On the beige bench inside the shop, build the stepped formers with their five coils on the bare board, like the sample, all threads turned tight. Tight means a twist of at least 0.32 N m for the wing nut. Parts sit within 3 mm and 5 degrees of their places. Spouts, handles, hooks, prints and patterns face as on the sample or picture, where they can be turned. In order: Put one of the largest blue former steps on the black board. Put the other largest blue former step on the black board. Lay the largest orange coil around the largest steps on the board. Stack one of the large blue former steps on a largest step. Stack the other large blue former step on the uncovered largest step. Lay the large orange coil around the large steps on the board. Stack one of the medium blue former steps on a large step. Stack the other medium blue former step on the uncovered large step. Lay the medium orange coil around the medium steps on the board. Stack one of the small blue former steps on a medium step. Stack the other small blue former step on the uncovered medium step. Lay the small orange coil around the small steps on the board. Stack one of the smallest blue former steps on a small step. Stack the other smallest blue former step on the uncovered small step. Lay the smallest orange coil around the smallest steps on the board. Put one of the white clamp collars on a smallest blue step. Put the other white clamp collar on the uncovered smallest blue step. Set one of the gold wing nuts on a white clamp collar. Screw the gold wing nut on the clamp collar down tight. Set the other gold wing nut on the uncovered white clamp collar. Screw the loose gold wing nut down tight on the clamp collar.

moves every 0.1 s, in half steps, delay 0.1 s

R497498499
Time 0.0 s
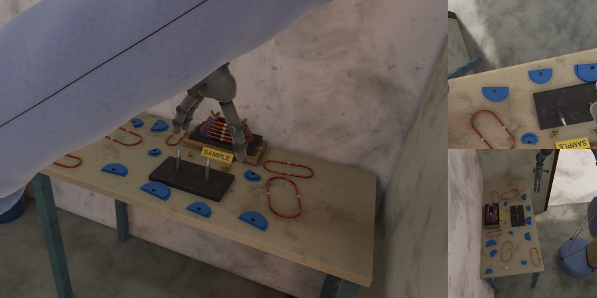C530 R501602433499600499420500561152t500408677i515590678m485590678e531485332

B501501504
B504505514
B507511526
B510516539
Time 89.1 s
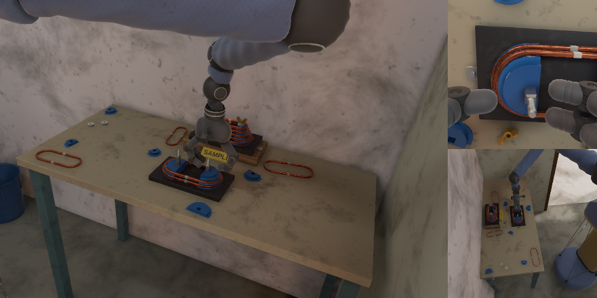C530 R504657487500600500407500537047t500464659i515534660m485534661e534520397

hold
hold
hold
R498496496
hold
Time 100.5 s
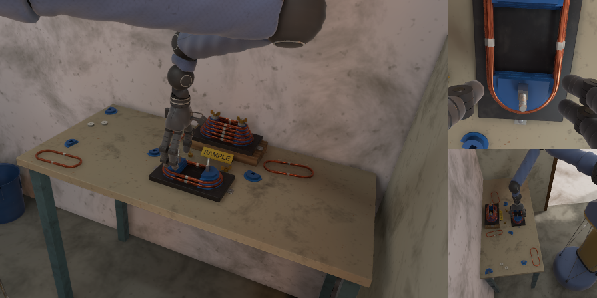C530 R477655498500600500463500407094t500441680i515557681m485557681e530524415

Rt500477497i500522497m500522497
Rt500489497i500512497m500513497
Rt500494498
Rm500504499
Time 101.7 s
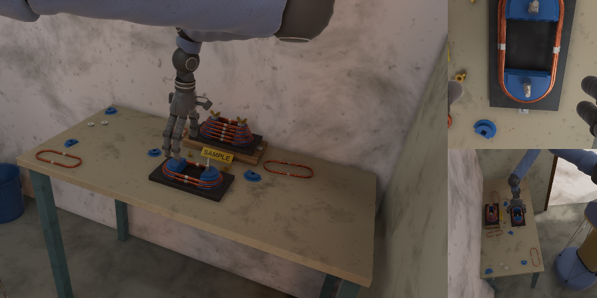C530 R481642498500600500464500407127t500424677i515573679m485574678e532520410

R600482517500492500500t500506500i500489500m500489500e506488477
R616506522500490500500t500507500i500489500m500489500e502492487
R623522523500490500500t500508500i500489500m500489500
R621534520499490498500t500509500i500489500m500489500
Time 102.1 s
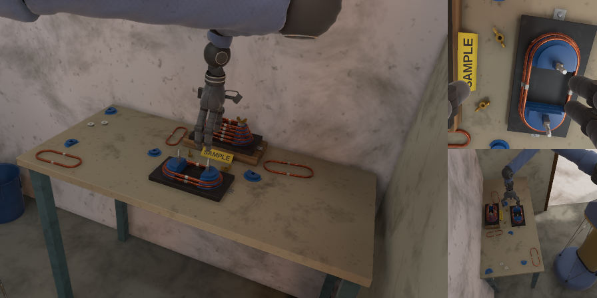C530 R505638503499600500472499404103t500433677i515558678m485558678e533518405

R619540519501490497500t500509499i500489497m500489497
R619540519503490496500t500509499i500488492m500488492
R619540521503492496500t500509500i500488486m500488487
R618540521501494497500t500509500i500488485m500488485e490514541
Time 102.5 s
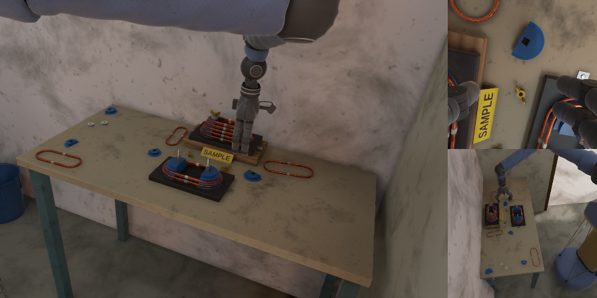C530 R532648508499600499479499402076t500444676i515542673m485543673e532519407

R617542524t500512493i500489490m500489490e486516555
R614542532t500512488i500490495m500490495e481524571
R607542536t500512485i500491499m500491499e474530584
R597540542t500511488i500489499m500489499e466538595
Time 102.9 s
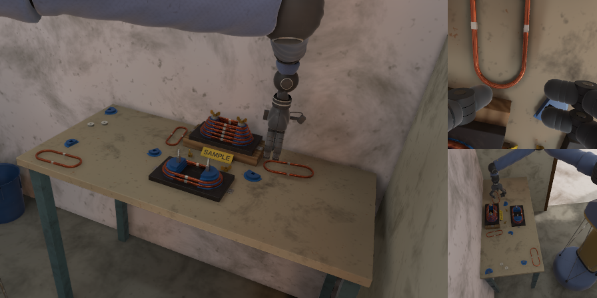C530 R558658514499600499481499402047t500459668i515529660m485529661e530523419

R575536544t500509494i500495500m500495500e460540600
R552530543t500507498i500495500m500495500
R530518536t500505500m500497500
R512510523t500505500
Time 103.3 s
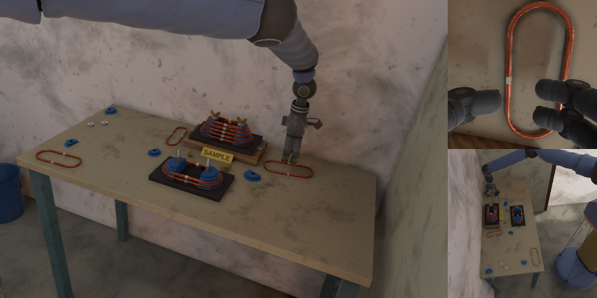C530 R574665524499600499481499402028t500470659i515521660m485521660e523529438

R501504511t500507500
Rt500506500
R496496497502500499500t500505500
Rt500501499i500498499m500498499
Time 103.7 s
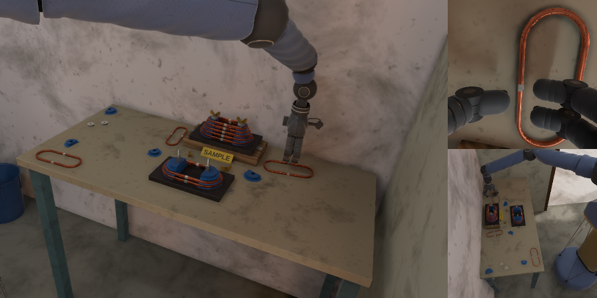C530 R576666527500600500481500402019t500477659i515519660m485519660e520532443

R497500499i500499500m500499500
R496510502t500501500i500500501m500501500
R496520502i500501500m500501500
R497528499500498500500
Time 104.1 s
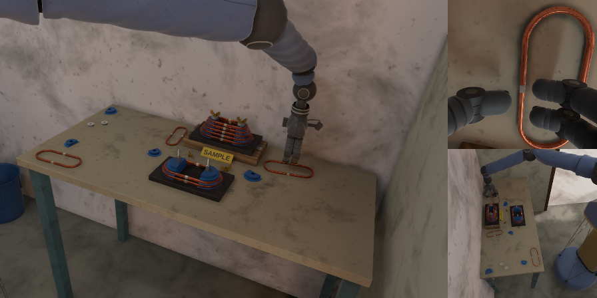C530 R576668527500600500481500402018t500479658i515519660m485519660e519533444

R496532497
R496524497
R495514496
R497504495
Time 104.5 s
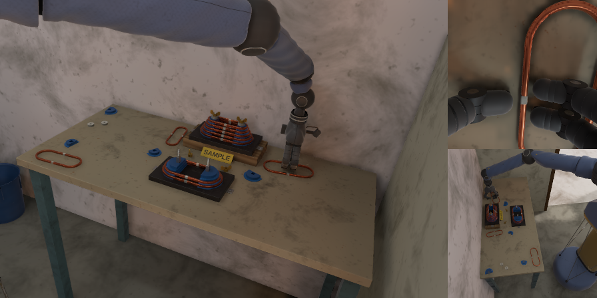C530 R576675528500600500482500402017t500479659i515519660m485519660e517537447

Ri500500501m500500501
hold
hold
Rt500505501i500496501m500496501
hold
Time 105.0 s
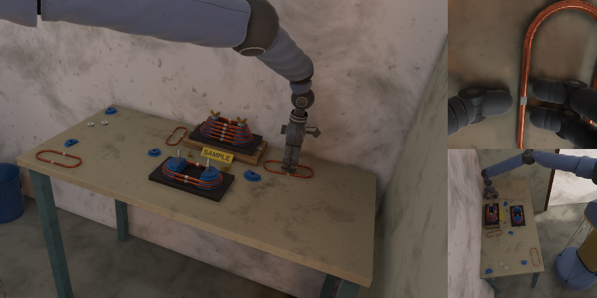C530 R576675527500600500482500402016t500480658i515519659m485518659e517538447

Ri500496501m500496501
Rt500503500i500496500m500495500
Rt500503500i500496500m500495500
Rt500503500i500496500
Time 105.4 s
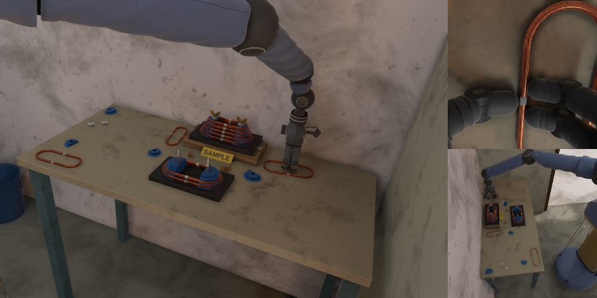C530 R576675527500600500482500402006t500485658i515514659m485513659e517538447

Rt500503501i500496501m500496501
Rt500499501i500501501m500501501
Rt500505497i500497498m500496498
Rt500511493i500492495m500491495
Rt500515490i500488493m500487493
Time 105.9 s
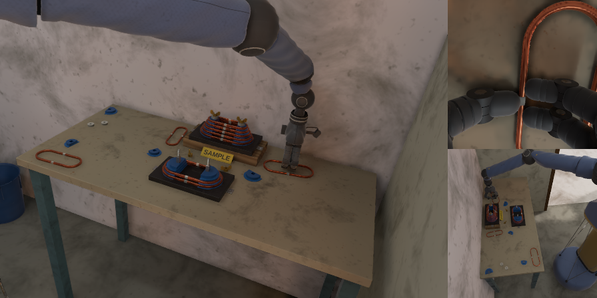C530 R576675527500600500482500402001t500487658i515511659m485511659e517538447

hold
R495492496t500515491i500488494m500487494
R494480492
R484458479i500487494
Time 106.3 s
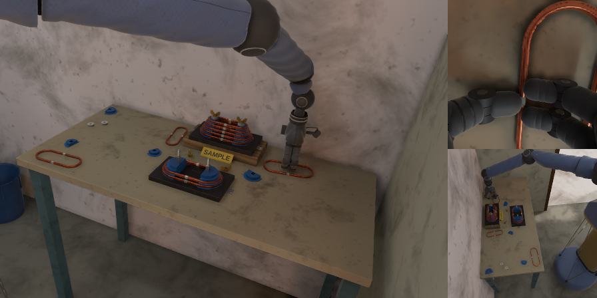C530 R576675527500600500482500402000t500488657i515510658m485510659e517538447

R469436462m500486492
R449424450
R426422446
R408430449
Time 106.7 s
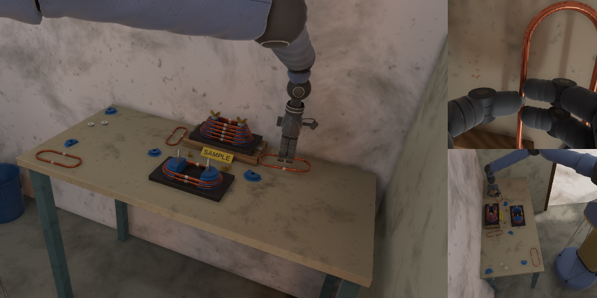C530 R569664520501600500482501402000t500488658i515510659m485510659e526528430

R393442455
R383452462498502501500
R378460467498508501500
R375466469497510504500e506488472
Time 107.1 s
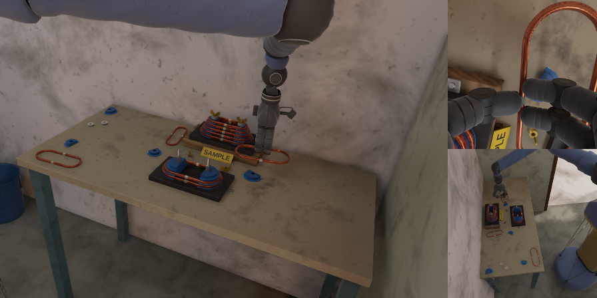C530 R544650510502600501480501402000t500488658i515510659m485510659e532521411

R373470470497510504500e503488480
R371472471499512503500
R371480471497512504500
R376492471497512504500
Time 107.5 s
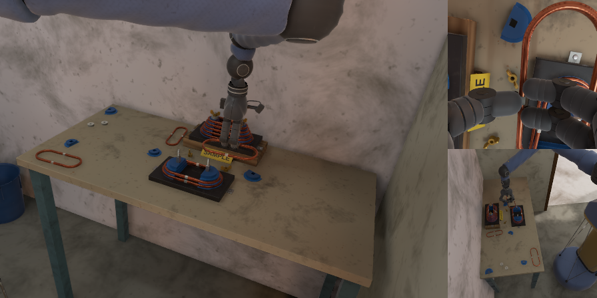C530 R517645503502600501472502404000t500488658i515510659m485510659e533519404

R385510475499510503500
R406528480499508503500
R433544485497508504500
R461546491
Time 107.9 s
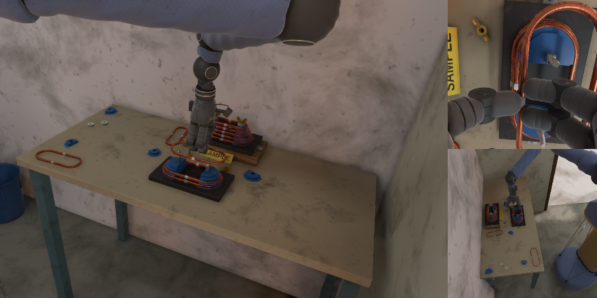C530 R496647499501600501465501406000t500488658i515510659m485510659e533520406

R481538494
R494520497500500500500e498502510
R498506496e499494507
Re499500503
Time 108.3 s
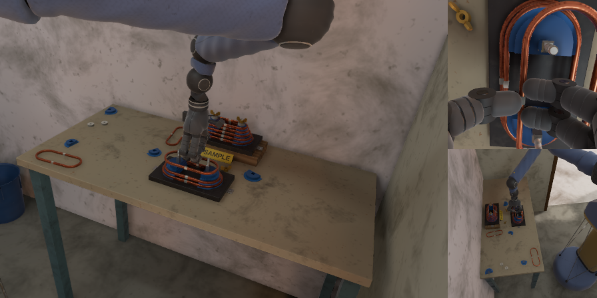C530 R491656497500600500463500407000t500488658i515510659m485510659e532522410

hold
hold
hold
R502498508513500495500
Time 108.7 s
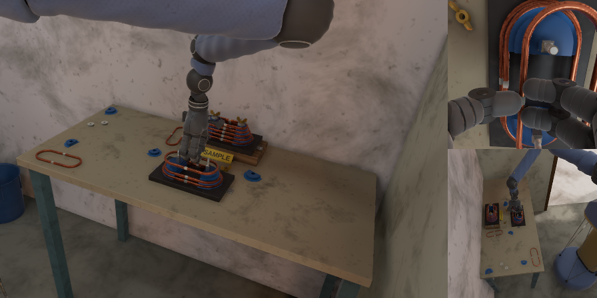C530 R491656497500600500464500407000t500488658i515510659m485510659e532522410

R504502516525498491500
R502506508519498492500
R498508501
R498508501
